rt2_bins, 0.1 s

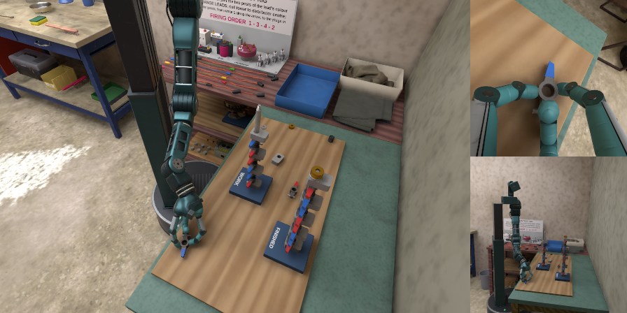R 38 -617 20, -18 -65 -73, -92 37 -10, 28, tips 0 -24 144, 18 10 155, 19 -11 99. Base. Camera 159 -1014 842, 7 68 -73, 100 -9 2

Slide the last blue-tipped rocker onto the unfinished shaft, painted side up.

0 128 128 128 128 128 128 233 128 128 128 128 128 128 128 128 128 128 128 128
